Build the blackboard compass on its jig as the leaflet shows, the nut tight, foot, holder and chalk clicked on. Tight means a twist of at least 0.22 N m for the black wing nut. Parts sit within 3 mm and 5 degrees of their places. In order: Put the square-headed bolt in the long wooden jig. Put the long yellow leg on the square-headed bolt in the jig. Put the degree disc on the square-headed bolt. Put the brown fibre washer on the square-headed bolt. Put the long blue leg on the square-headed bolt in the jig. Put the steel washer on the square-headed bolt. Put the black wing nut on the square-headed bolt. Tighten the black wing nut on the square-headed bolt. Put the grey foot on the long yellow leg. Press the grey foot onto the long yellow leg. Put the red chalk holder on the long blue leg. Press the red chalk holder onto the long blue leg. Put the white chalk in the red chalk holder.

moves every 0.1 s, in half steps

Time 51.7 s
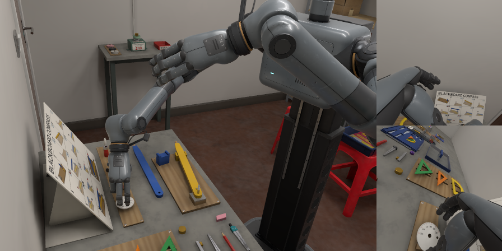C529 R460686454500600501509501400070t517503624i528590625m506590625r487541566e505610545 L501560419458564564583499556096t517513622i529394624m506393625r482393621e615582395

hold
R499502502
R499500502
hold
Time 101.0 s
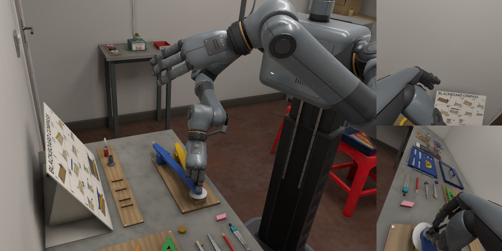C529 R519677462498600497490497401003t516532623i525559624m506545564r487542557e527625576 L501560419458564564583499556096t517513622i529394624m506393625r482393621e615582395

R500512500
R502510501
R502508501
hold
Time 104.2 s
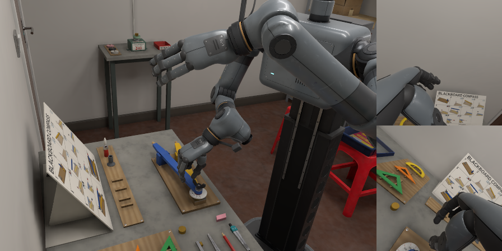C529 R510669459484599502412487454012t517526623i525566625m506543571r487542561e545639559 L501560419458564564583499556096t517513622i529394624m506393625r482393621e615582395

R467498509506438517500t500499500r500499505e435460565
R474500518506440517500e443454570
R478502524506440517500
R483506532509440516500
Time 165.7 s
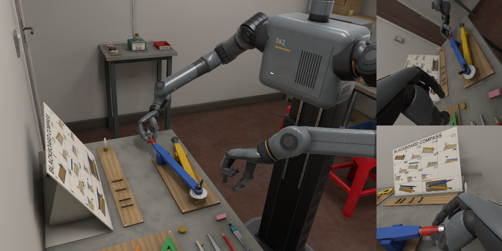C529 R473686538527564428407499464003t517532623i524558625m506545563r486543556e552610609 L541650429465590476572510431014t517475624i525432625m506457574r487460566e656586394

R505500491500500500500
R505500493
hold
R501498498500500500500
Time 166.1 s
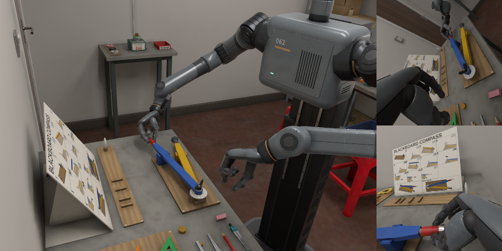C529 R473686538527564428406499465003t517532623i524558625m506545563r486543556e552610610 L541650429465590476572510431014t517475624i525432625m506457574r487460566e656586394

hold
hold
hold
R500500500
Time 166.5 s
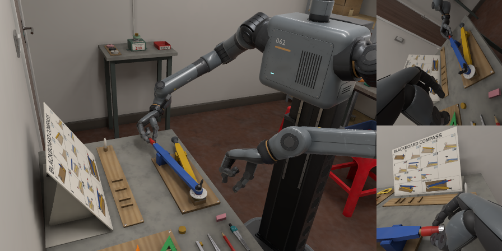C529 R473686538527564428406499465003t517532623i524558625m506545563r486543556e552610610 L541650429465590476572510431014t517475624i525432625m506457574r487460566e656586394

hold
hold
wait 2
R501500496t501505499i499494498
R504500495t499500500i500499500
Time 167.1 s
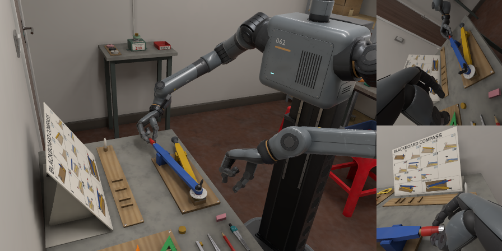C529 R473686538527564428406499465003t516531623i524558625m506545563r486543556e552610609 L541650429465590476572510431014t517475624i525432625m506457574r487460566e656586394

R504500495t500499500i500501500
R504500495t501498500i500502500
Rt501498500i500502500
Rt501497500i500502500
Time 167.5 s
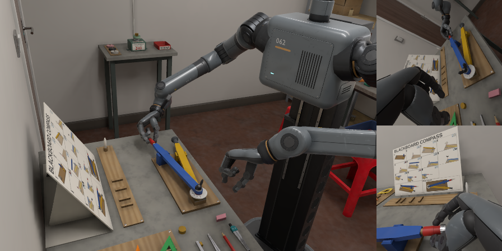C529 R473686538527564428406499465008t516529623i525561625m506545563r486543556e552610610 L541650429464590476572510431014t517475624i525432625m506457574r487460566e656586394

Rt501493500i501509499m500499504r500499504
Rm500500506r500497506
Rt500497500i501506500m500500506r500497507
Rt500501500m500500506r500499505
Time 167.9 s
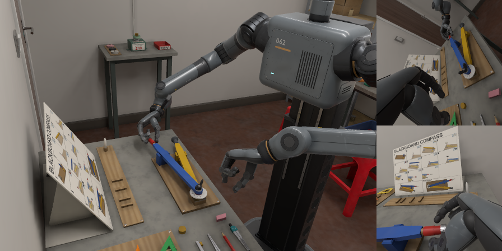C529 R473686538527564428407499465017t517523623i526569625m506545570r487540563e552610609 L541650429464590476572510431014t517475624i525432625m506457574r487460566e656586394

Rm500499505r500500504
R499500502i500499500m500499504
R495500507r500500502
R489500517
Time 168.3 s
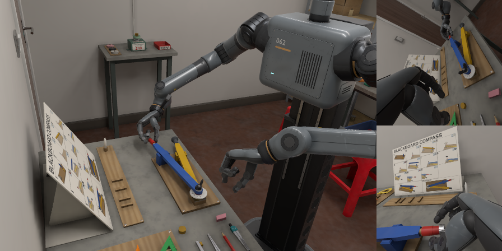C529 R472686539527564428406499465015t517525623i525568625m506543574r487540566e552610609 L541650429464590476572510431014t517475624i525432625m506457574r487460566e656586394

R484500524
R486500527500498500500
R490500526500492500500
R501500526502482501500
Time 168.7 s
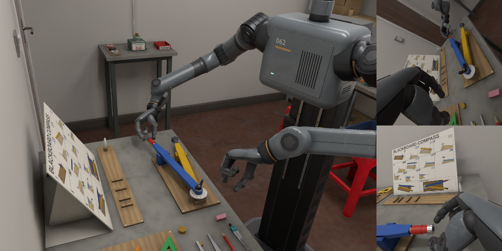C529 R470686545530564429408499460014t517525623i525568625m506543574r487540567e551611608 L541650429464590476572510431014t517475624i525432625m506457574r487460566e656586394

R509500523502476501500
R513502518503474499500
R511500511503480499500
hold
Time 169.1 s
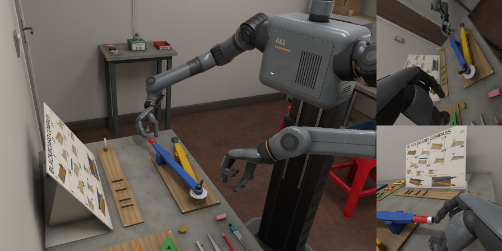C529 R473686548541565436416501446014t517525623i525568625m506543574r487540567e547611607 L541650429465590476572510431014t517475624i525432625m506457574r487460566e656586394

R502500501
hold
hold
R500500500
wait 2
R500502500499498502500
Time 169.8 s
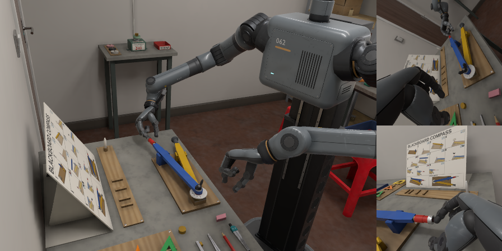C529 R473687548541565436416500446014t517525623i525568625m506543574r487540567e547611607 L541650429464590476572510431014t517475624i525432625m506457574r487460566e656586394

hold
R499502497
R501500496
R505500493
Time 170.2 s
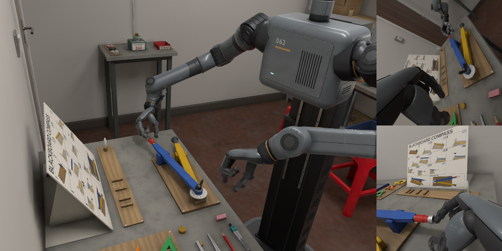C529 R473687548541565436416500446014t517525623i525568625m506543574r487540567e547612606 L541650429464590476572510431014t517475624i525432625m506457574r487460566e656586394

R505500493
R505500493
R506498489
R509498488
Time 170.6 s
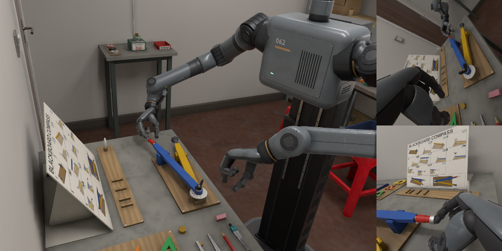C529 R473687547540566436416500446014t517525623i525567625m506543574r487540567e548612607 L541650429465590476572510431014t517475624i525432625m506457574r487460566e656586394

R510498485
R513498482e500494504
R515498478i500501501 L503500497500498500500
R516498474i500502501
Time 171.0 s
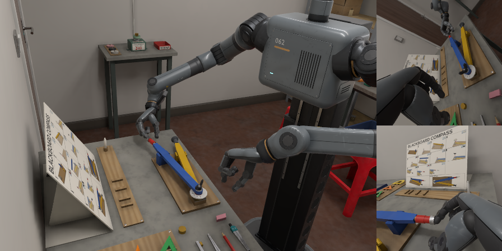C529 R473687546539566436415500448013t517525623i525566624m506543574r487540567e548610608 L541650429465590475572509431014t517475624i525432625m506457574r487460566e655586394

R519498473
Ri500504501 L505502493
hold
R519500473i500505501
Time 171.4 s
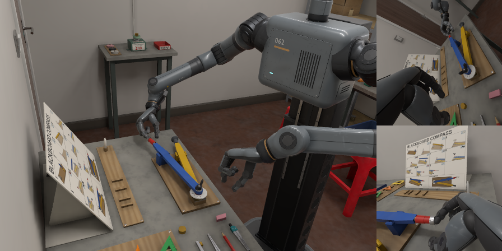C529 R473687546539566436414500448013t517525623i525566624m506543574r487540567e549610608 L541650429465590475572509431014t517475624i525432625m506457574r487460566e656586394

hold
L504500495
R521498474i501506501
R523496472
R524496471i501506502
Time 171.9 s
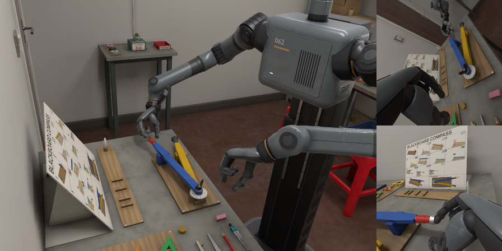C529 R474686546538566435414499449014t517525623i525567624m506543574r487540567e549610608 L541650430465590475572509432014t517475624i525432625m506457574r487460566e656586395

R525496469
R523498468i501506502
hold
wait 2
R525498469i501507502
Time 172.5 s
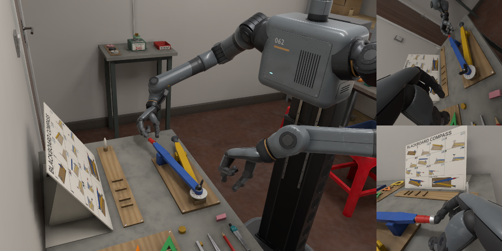C529 R474686546538566435414499449014t517525623i525567625m506543574r487540567e550610609 L541650430465590475572509431014t517475624i525432625m506457574r487460566e656586394

R527498468
R528498466
R528498461
hold
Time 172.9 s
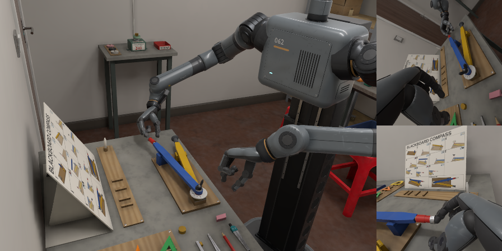C529 R474686546537566435414499449014t517525623i525568625m506543574r487540567e550609609 L540650430465590475572509431014t517475624i525432625m506457574r487460566e656586394

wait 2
R528500461
R526500459
R529498458i501507501
R530498454
L506502489
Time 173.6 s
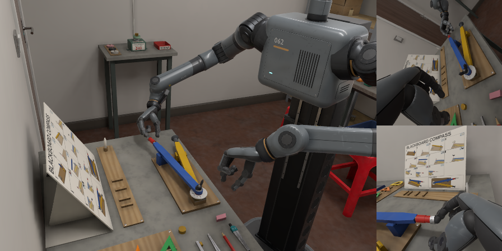C529 R474685546537567435413499450014t517525623i525568625m506543574r487540567e551609610 L540650430465590475572509431014t517475624i525432625m506457574r487460566e655586394

hold
hold
R526502461 L486506503499500502500
R519506467 L461512519499500504500
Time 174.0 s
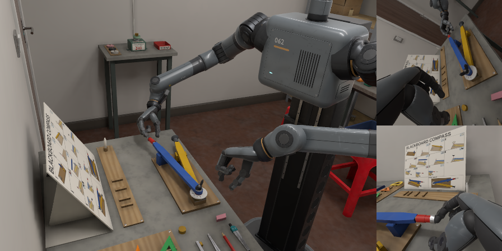C529 R474685546537566435413499450015t517525623i526569625m506543574r487540567e551609610 L537650432464590475572509431014t517475624i525432625m506457574r487460566e654588394

R515508472499488497500 L435518537499500504500
R510506478i501505501 L417522550498502506500
R506506485 L412526563497502507500
R504506491 L415528572495502507500
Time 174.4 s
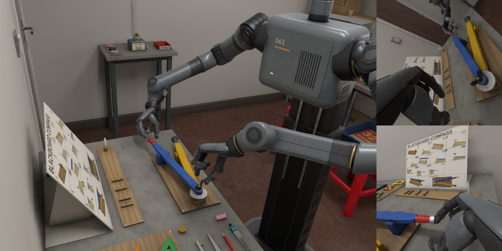C529 R473687546539566436415500447014t517525623i525567625m506543574r487540567e548611608 L519656444461588473571510431014t517475624i525432625m506457574r487460566e636604399

R501504496i501507502 L421530583495502509500
R497502501 L429532591495502509500
R495500507500498500500 L437534598495502509500
R495500507 L446538603494502511500
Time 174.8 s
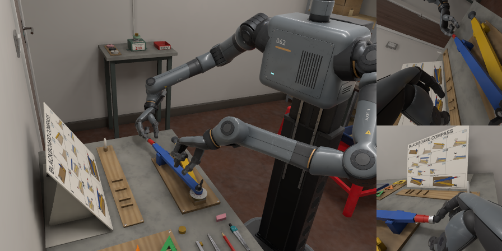C529 R473687547541566436416500446016t517525623i526571626m506543574r487540567e547612606 L504663463456585470570511430014t517475624i525432625m506457574r487460566e619618412

R496500505 L463540610494502511500
R499500504i500502500 L481540613494502511500e472550586
L507542605494502511500
Ri500496499 L525544586495502509500
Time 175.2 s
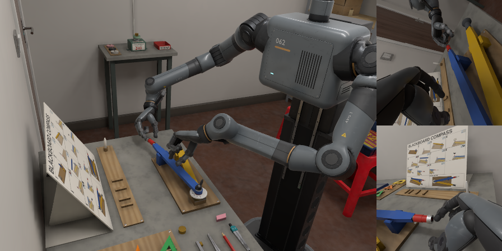C529 R472687548541566436416500446017t517525623i526573626m506543574r487540567e547612606 L501671486450580466568513428014t517475624i525432625m506457574r487460566e612629431

Ri500495499 L522544553
L512540524499502504500
L505526504
R499500497 L501510498500500500500
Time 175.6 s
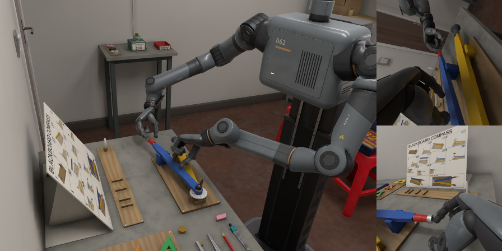C529 R472687548541566436416500446015t517525623i525569625m506543574r487540567e547612606 L503678492448578466567513427014t517475624i525432625m506457574r487460566e615634438

hold
hold
hold
R499500497 L497502501
R500502496 L494506504
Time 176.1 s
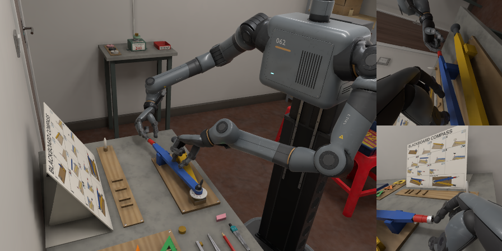C529 R472687548541566436416500446015t517525623i525569625m506543574r487540567e547612606 L503679492448578466568513427014t517475624i525432625m506457574r487460566e615634439

L495510502
L497512501
R501500498 L500512500
R504500495 L501512498t501499500
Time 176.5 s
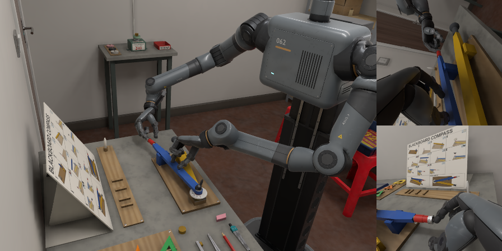C529 R473687547541566436416500446015t517525623i525569625m506543574r487540567e547612606 L502680492448578466567513427014t516475624i525433625m506457574r487460566e614634440

R505500493 L501514498
R502500494501500498500 L501516498
R503498497
R506498496 Lt502499500
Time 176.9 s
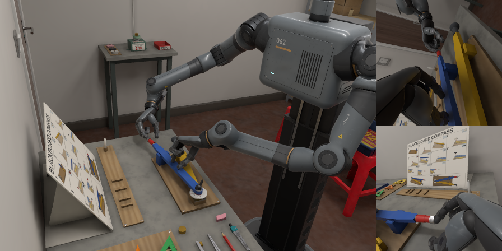C529 R473687547541566437416500446015t517525623i525568625m506543574r487540567e547612606 L502680492447578466567514427013t515475624i525434625m506457574r487460566e615635440

R504498495
Lt503498500
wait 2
Ri500500499 Lt504498500i500498501
hold
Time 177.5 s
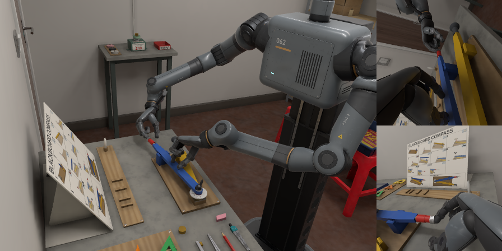C529 R474687547541566437416500446015t517525623i525568625m506543574r487540567e548611607 L502680492447578466567514427013t515475624i525434625m506457574r487460566e615635440

Li500497501
R502500494 Lt504497500
hold
Ri500499501 Lt505497500
Li500496501
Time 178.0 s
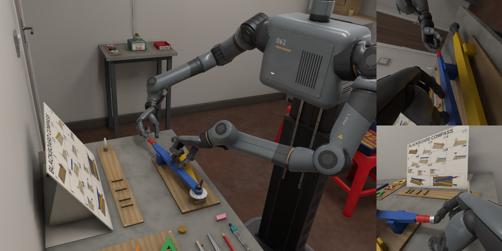C529 R474687547541566436416500446014t517525623i525568624m506543574r487540567e548611607 L502680492447578466567514427013t516475624i525434625m506457574r487460566e615635440

R505500493498498499500
R507498492
R511498489
R511500487i500501500 Lt505497499
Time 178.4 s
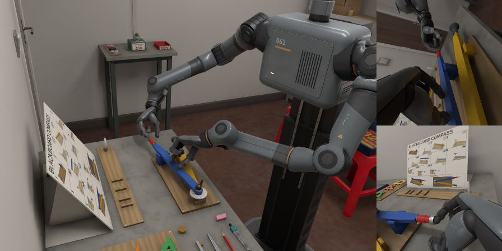C529 R474686547540566436415500447014t517525623i525566625m506543574r487540567e548611607 L502680492447578465567513427013t516475624i525434625m506457574r487460566e614635440

Li500495500
Ri500502501 Lt506498499
R508500486i500502501
Ri500503501
R508502484 Lt502495500i500502500
R507502481 Lt502486497i499512497m500500497r500500497
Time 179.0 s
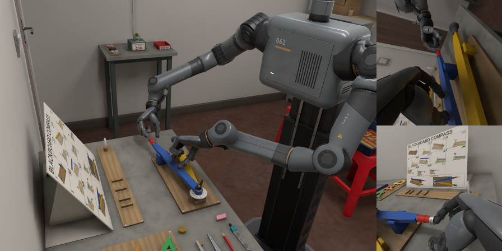C529 R474686547540566436415500447014t517525623i525566625m506543574r487540567e549611608 L502680492448578465567513427012t517474623i525433624m506457574r487460566e614635440

R506502479i500504501e492498499 Lt502477493i498521493
R509502478 Lt502481494m500500497r500500497
R513500477i501505501 L506514489501498498500t499513503i501491503m500500503r500500503
R515498478 Lt499518505i502483505r500500503
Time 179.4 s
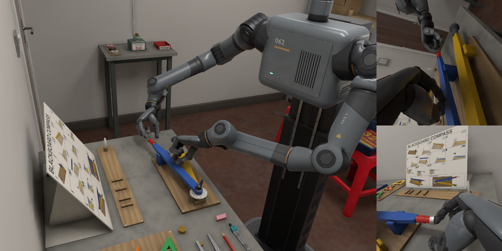C529 R474687546540566436415500448014t517525623i525567625m506543574r487540567e548610608 L501681493447578466567514427000t518459619i524446621m506457572r487460564e615635441

R515498478 Li502481505
Ri501505501 Lt500509502i502481505
Lt500506501i501484503
Lt501505501i501486502
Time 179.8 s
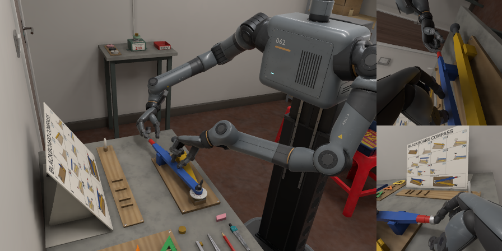C529 R474686546540566436415500447014t517525623i525567625m506543574r487540567e548610608 L502680493447578466568514428011t516473623i525434625m506457575r487460566e615635440

R511500483 L500516494t501505501i501488502
hold
R509500482 Li501494501
Ri501505501 Lt502504501i500497500
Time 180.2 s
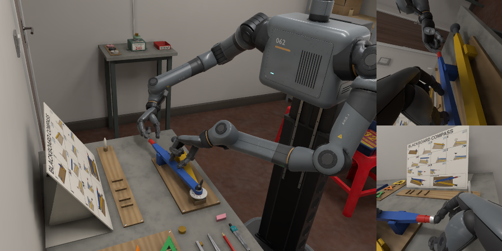C529 R474686546540566436415500447014t517525623i525568625m506543574r487540567e548610608 L502680493447578466568514428017t516475623i526425626m506457575r487460566e615635440

Li500499500
Li500501500
R508500484t500501500i500501500 Lt503503501i500502500
R504500489t500505499i500495499m500500499r500500499 Li500504500
R500502496t500506499i499494499m500500497r500500497 Li499505499
R495502502 Lt504503501i500506499
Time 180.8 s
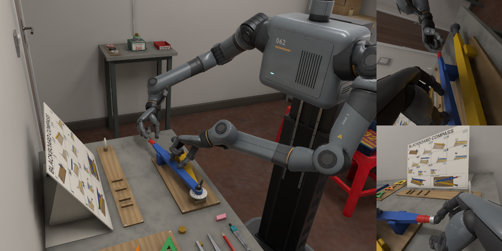C529 R474686546541565436415500447010t517529623i525566624m506543573r487540565e548611607 L502680493447578466568514428017t516475624i526426626m506457575r487460566e615635441

R491502512i500495499m500500497r500500497 L502516490i499507499
R488502519t500502500i500496499m500500497r500500497 Li499507499
R483496523501498503500t500503500i500496499m500500497r500500497 L500516494499500497500t504505501i499507499
R477484521503496508500t499496501i500504501m500500505r500500504
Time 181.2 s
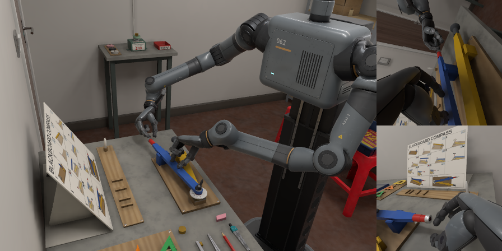C529 R472686549541565437416500445004t517532622i525561623m506544569r487540562e546611606 L502680493447578466568514428013t516474624i525431626m506457575r487460566e615635441

R472476511510492519500
R470478495515486534500 Li500505499
R466480483519482546500i500502501 Lt505504501
R462482475521478551500e492486505 L502516490
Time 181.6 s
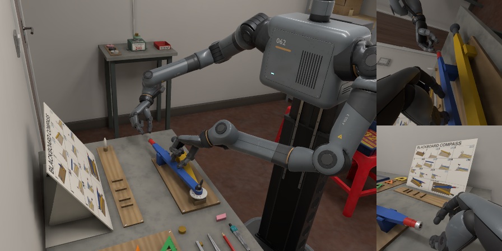C529 R465682550529580447424487437011t516527623i525566625m506543575r487540566e545609608 L502680493447578466567514427013t516475624i525434625m506457575r487460566e614635441

R462484475523478552500 Li500503499
R464484476523478552500 Li500502499
R464484476522478553500 Li500501499
R464484476522478553500 Lt505505501
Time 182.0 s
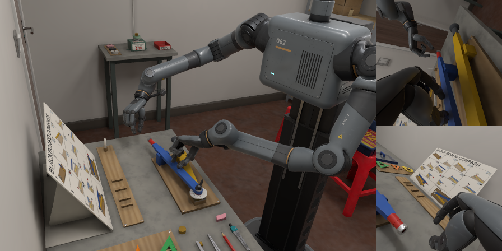C529 R456678545502594466445472421011t516527623i525566625m506544575r487540566e544607608 L502680493447578466567513427010t516473623i525436624m506457575r487460566e614635440

R464488476522478553500 Li500498500
R464488478522478553500e494500498 Lt505506501i500497501
R465490478522478553500 Li500497501
R465490478522478553500 Lt505507501i500497501
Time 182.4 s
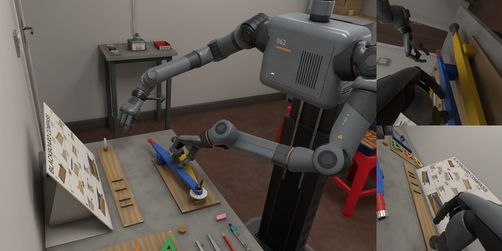C529 R447675541467592479472470409011t516527623i525566625m506544575r487540566e543607608 L502680493448578465567513427011t516473623i525435624m506457575r487460566e614635440

R464494478523478552500
R460500476522478549500 Lt505507501i500497501
R460512481516484538500 Li500497501
R462528488507492520500 Lt505508501i500496501
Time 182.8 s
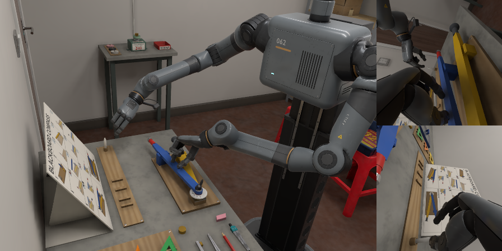C529 R438675536439578485496479402011t516527623i525566625m506544575r487540566e541612603 L502680493447578466567513427011t517473623i525434625m506457575r487460566e614635440

R471528491503496508500 L502516494
R487514495 Lt505508502
R498504499
Li500496501
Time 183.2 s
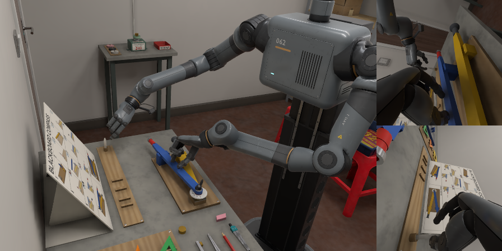C529 R434678535437576485499480402011t516527623i525566625m506544575r487540566e539615600 L502680493447578466567514427012t517474623i525433625m506457575r487460566e614635440

hold
R498502499 Lt505509502
Lt506509502
Li500499500
Lt506509501
Li500502499
Lt506509501
